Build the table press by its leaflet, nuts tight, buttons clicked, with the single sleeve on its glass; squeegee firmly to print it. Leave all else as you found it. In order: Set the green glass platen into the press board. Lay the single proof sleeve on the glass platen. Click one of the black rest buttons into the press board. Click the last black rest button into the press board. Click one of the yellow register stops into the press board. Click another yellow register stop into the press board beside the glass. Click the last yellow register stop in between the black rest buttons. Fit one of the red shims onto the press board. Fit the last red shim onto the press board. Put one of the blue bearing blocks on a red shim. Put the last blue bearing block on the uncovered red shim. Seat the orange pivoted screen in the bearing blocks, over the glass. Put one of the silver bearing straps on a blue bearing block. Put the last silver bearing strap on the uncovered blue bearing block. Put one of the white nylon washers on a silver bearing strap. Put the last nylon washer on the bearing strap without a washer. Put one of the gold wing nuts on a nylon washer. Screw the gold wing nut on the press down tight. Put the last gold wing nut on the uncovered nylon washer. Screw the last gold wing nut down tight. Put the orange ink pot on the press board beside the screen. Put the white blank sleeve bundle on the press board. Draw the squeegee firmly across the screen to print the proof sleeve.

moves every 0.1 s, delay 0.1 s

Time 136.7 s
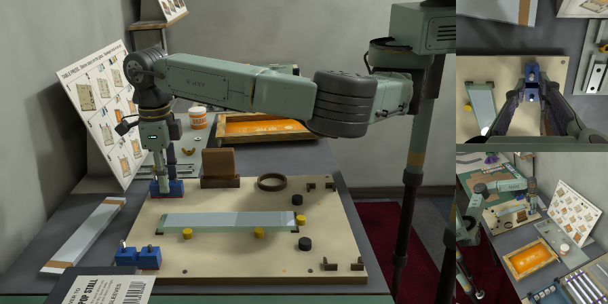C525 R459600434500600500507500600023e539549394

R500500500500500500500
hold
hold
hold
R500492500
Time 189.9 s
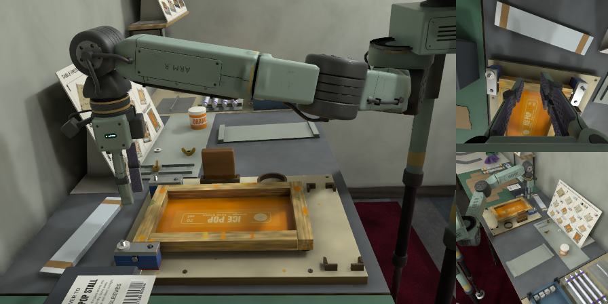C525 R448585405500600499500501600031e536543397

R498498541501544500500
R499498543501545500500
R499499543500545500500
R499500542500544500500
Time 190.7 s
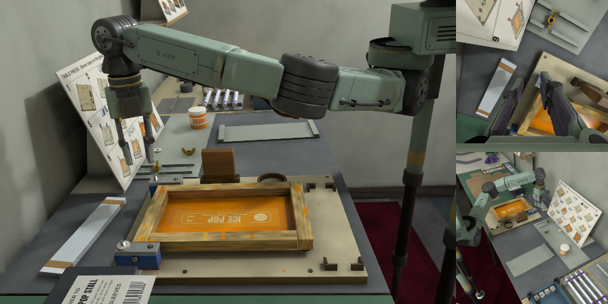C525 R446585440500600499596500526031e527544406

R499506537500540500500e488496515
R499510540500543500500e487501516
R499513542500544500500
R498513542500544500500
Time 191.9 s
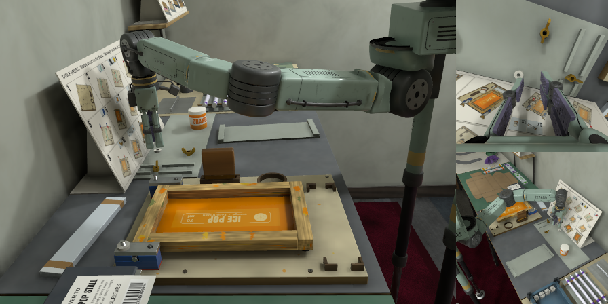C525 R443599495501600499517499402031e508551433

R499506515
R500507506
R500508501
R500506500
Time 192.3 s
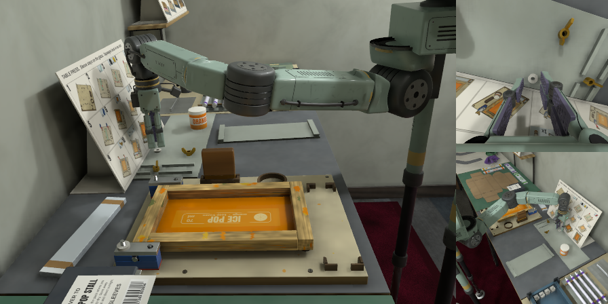C525 R442602501500600500517500401031e506553438

R500503499
hold
hold
hold
R500504500
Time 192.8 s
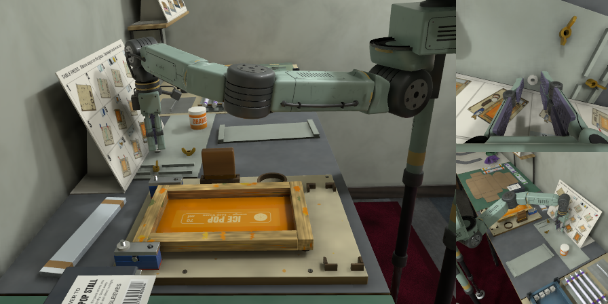C525 R442604500500600500517500402031e506554437

R500508499
R500508499
R500505500
R500503500
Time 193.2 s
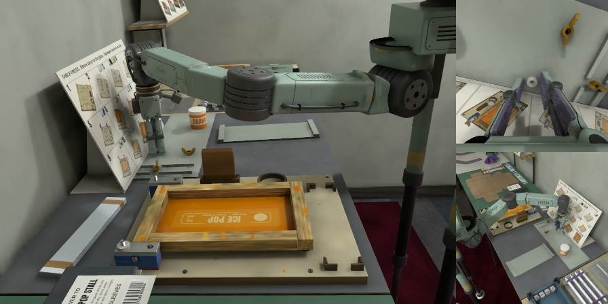C525 R442606500500600500517500402031e506555437

R500502500500500500480
hold
hold
hold
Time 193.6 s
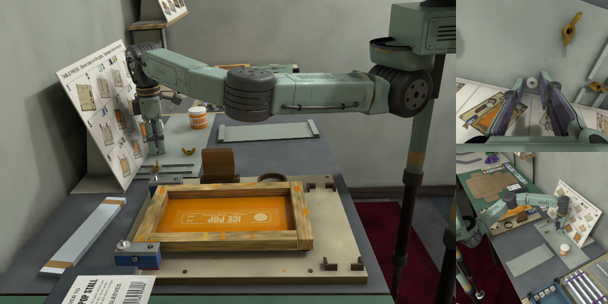C525 R442607500500600500517500402028e506555437

hold
hold
hold
R500500500500500500492
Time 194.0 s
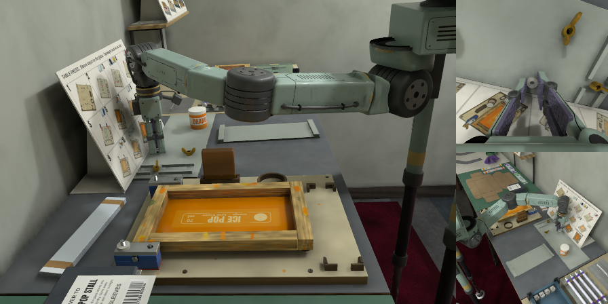C525 R442607500500600500517500402018e506555437

R501499498500499500500
R503489489500493500500
R505479478500486500500
R506476469500480500500
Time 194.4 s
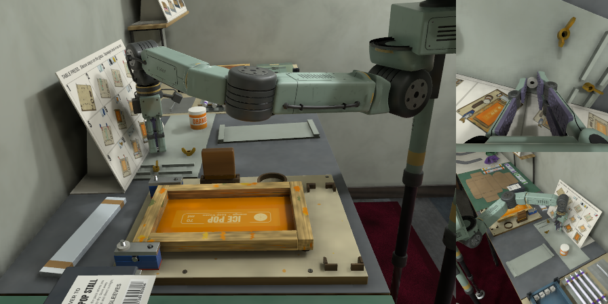C525 R443605498499600500522500402018e507555435

R507479464500476499500
R506484462500475499500
R505487462500475499500
R505490464500476499500
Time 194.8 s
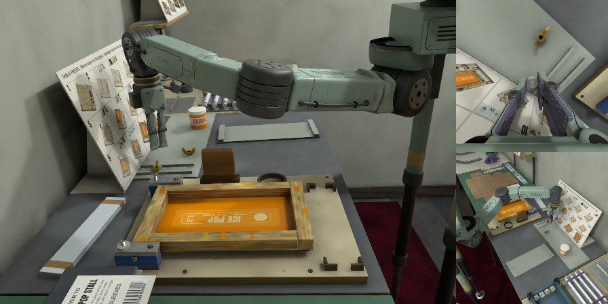C525 R446596482499600500556500417018e512550424

R504492466500478499500
R504492466499478500500
R504491465499477500500
R504490462500475500500
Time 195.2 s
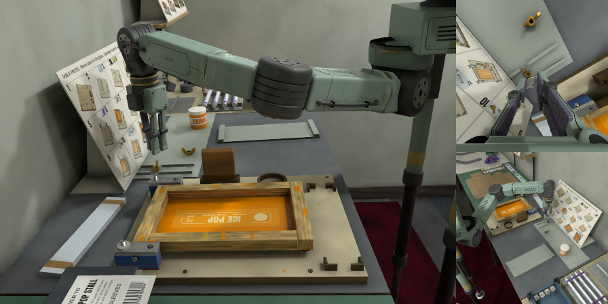C525 R448592469500600500578500437018e519547415

R505490460500474500500
R505490458500473500500
R505490457500473500500
R505494461500480499500
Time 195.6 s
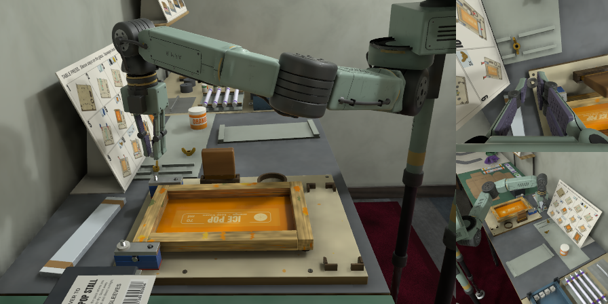C525 R451587450500600500597500477018e527544406

R505499465500488499500
R503502473500494500500
R502503479499498500500
R501505490
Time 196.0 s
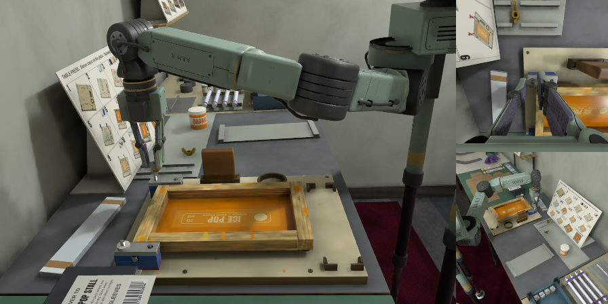C525 R453587436500600500600500493018e534543400

R500507497
R500507500
R500504500
R500502500
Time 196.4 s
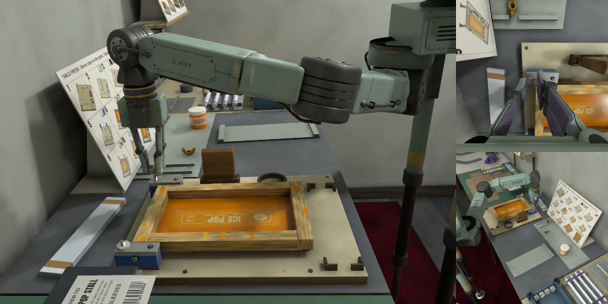C525 R453589434500600499600500493018e534544399

hold
hold
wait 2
R500506500
R500511499
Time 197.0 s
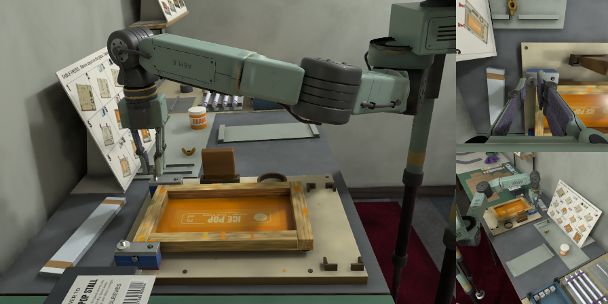C525 R453590434500600500600500493018e534545399

R500512499
R500510500
R500505500
hold
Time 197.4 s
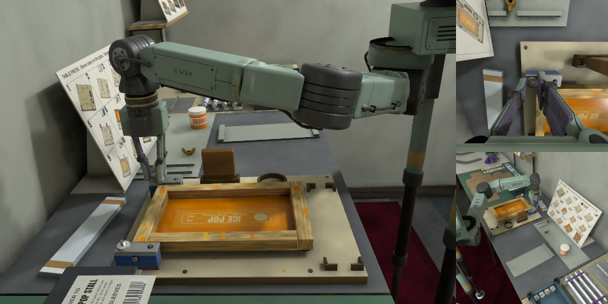C525 R453594434500600499600500492018e534547398

hold
R500501500500500500513
hold
hold
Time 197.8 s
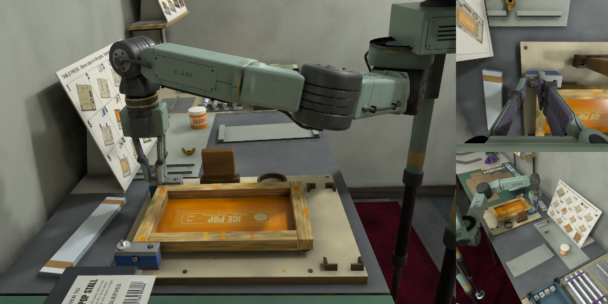C525 R453594434500600500600500492020e535547398

R500501500
hold
hold
R500493500
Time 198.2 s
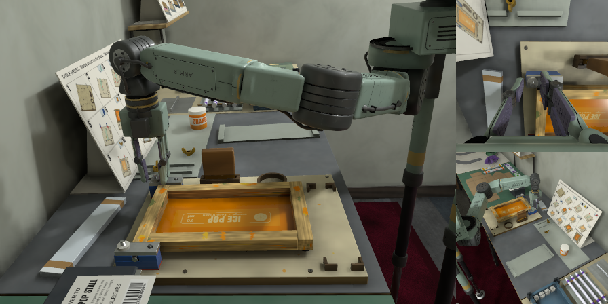C525 R453594434500600500600500493031e535547398

R500477500
R503473511500490500500
R507485530500472500500e495491508
R510500545500460500497
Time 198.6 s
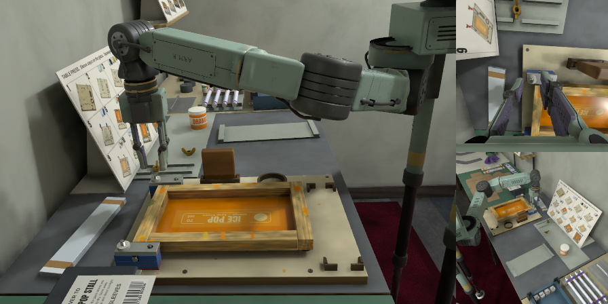C525 R454586437500600500600500504031e534543399

R512508550500456500500
R513510551500454500500
R513511551500453500500
R512512551501453500500
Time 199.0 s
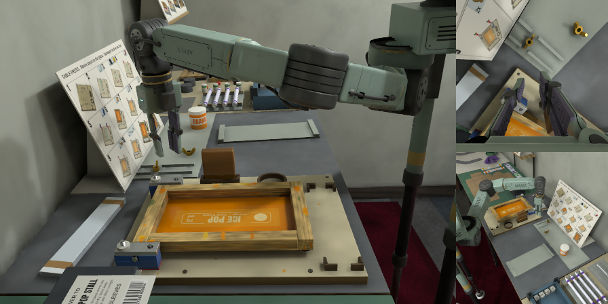C525 R458589456500600499582500557028e530540404

R512512551501454500500
R512511549501458500500
R512510549501465500500
R510509540500476500500e484507518
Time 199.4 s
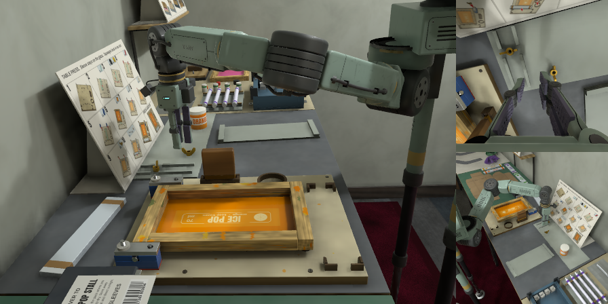C525 R463594478500600500530500595028e524536412

R506506527e486514512
R503506515
R501507506501500500500
R501507501
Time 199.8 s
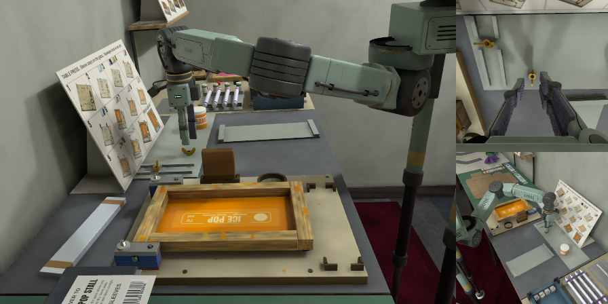C525 R465597491500600499509500600028e519539418

R500505499
R500503499
R500501500
hold
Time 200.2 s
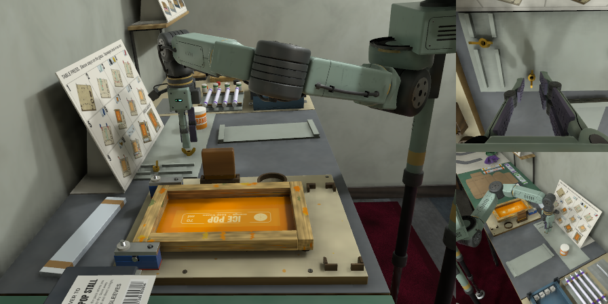C525 R465600491500600500509500600028e519540418

hold
R499508500500502500500
R499516499500504500500
R499516500500503500500
R500511500
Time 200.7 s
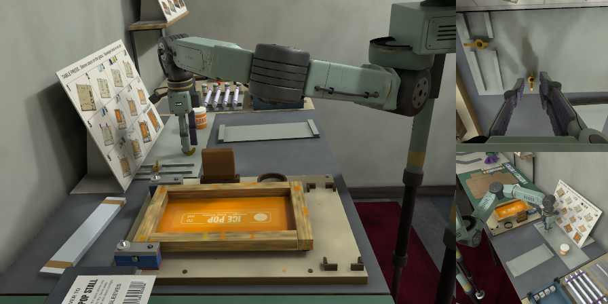C525 R465602491500600500511500599028e518542418

R500506500
R500503499
hold
hold
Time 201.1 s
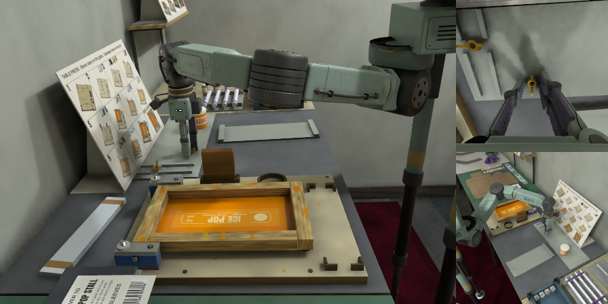C525 R465606491500600500513500599028e518543418

R500500501500500500480
hold
R500500500
hold
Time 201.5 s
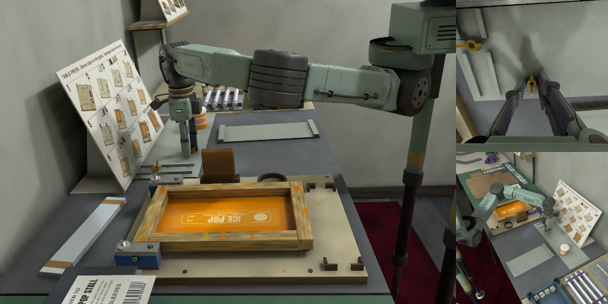C525 R465606491500600500513500599021e518543418

hold
hold
hold
hold
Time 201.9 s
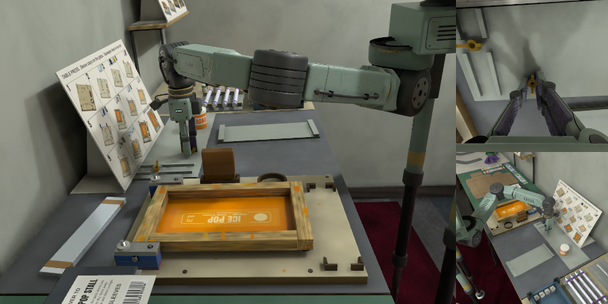C525 R465606491500600500513500599014e518543417

R500498498
R498490489500498500500
R496482477500494500500
R494478464500491500500
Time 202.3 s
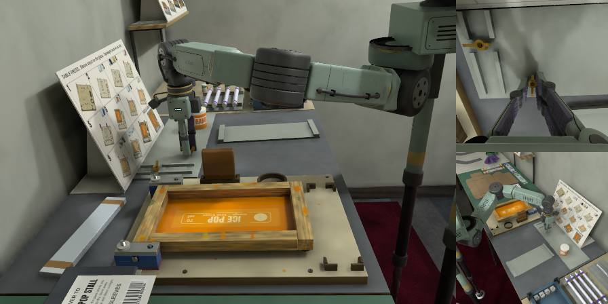C525 R465604488500600500511500599014e519543416

R492479455500489500500
R492480453500488500500
R492479451500487500500
R492480452500488499500
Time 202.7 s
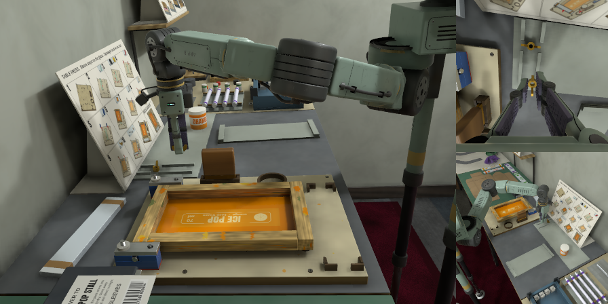C525 R462594469500600501494499600014e527538408

R492480452499488499500
R493482456499489500500
R493484460499490500500
R493489463500491500500
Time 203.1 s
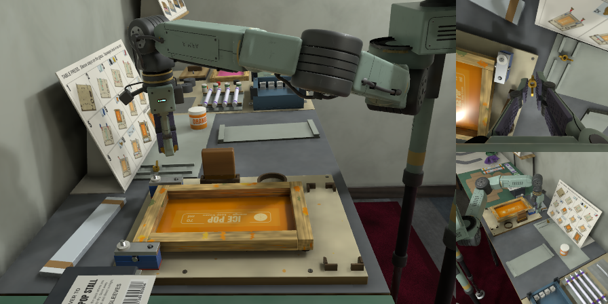C525 R459586449500600501477499597014e535535402

R493494462500491500500
R493498456499489500500
R492500450499487500500
R491502448500487500500
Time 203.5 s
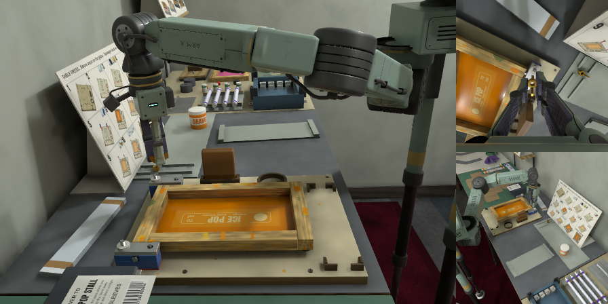C525 R457584431501600500462500592014e539534399

R491502448500487501500
R492503449499487501500
R492503448499487500500
R491503447499488500500
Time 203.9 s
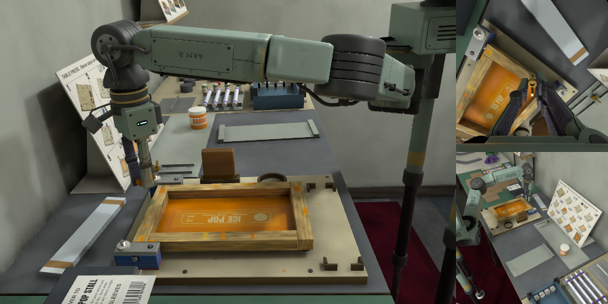C525 R454585408500600501445499583014e542536396

R491503448499489500500
R491502450499493500500
R492502456499497501500
R494502467
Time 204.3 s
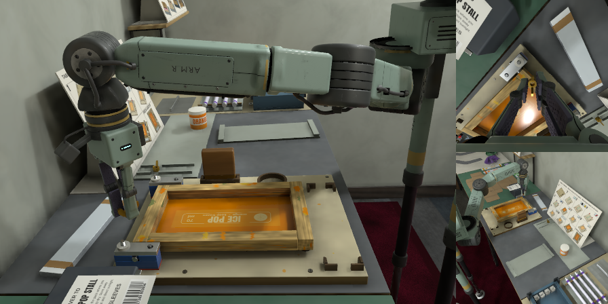C525 R451586389501600501434500575014e539539397

R496503479
R498505490
R499507498
R500506500500500500500
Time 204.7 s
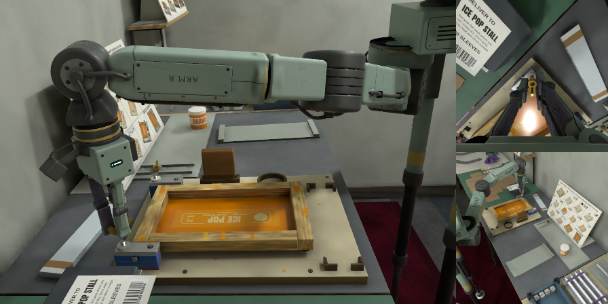C525 R450587378500600500434500575014e536541398

R499504501
hold
hold
R500500500
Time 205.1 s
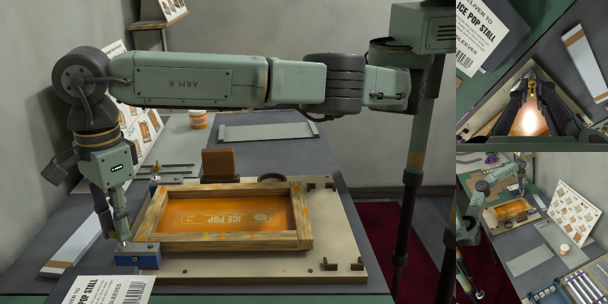C525 R449589378500600500434500575014e537542398

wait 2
R500502498
R500505497
R500506498
R500506500500504500500
R500504500500524500500
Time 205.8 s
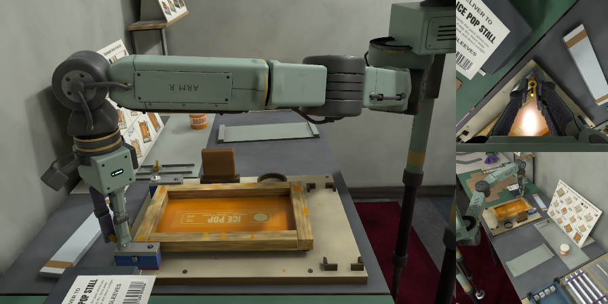C525 R449591378500600500434500575014e537543397

R499503500500547500500
R499503500500559500500
R499503500500561500500
R500503500500560500500
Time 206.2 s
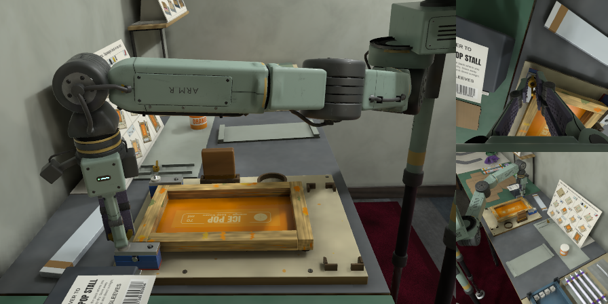C525 R449591378500600500485500599014e536544397

R500503500500560500500
R500503500500561500500
R500503500500559500500
R500503500500560500500
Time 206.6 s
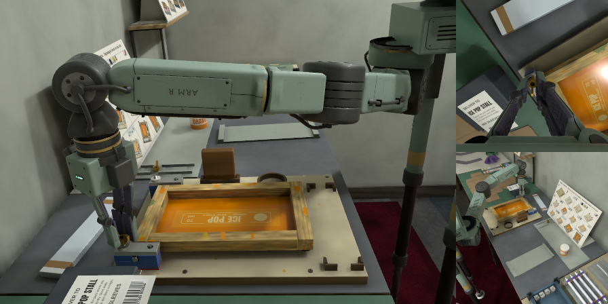C525 R449591378500600500558500581014e536545397

R501502500500557500500
R501502500500535500500
R500502500500513500500
hold
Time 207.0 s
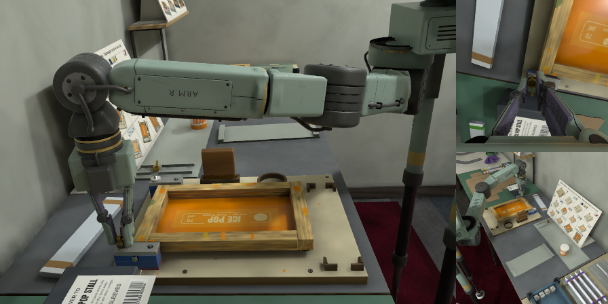C525 R449591378500600500599500511014e536546396

hold
R500502500500501500524
hold
hold
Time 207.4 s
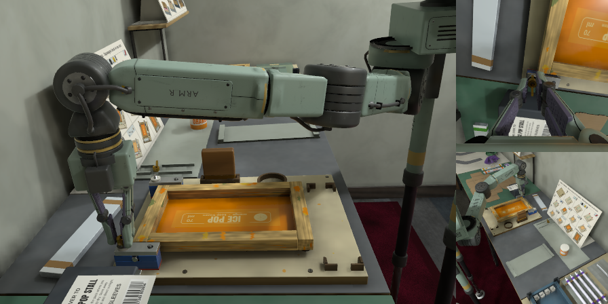C525 R449591378500600500600500508014e536546396

hold
hold
hold
hold
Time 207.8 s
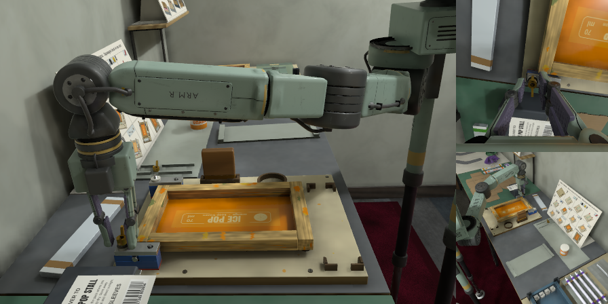C525 R449592378500600500600500508030e536546396

R500500500
R500500502500496500500
R501498510500480500500
R502495519500462500500
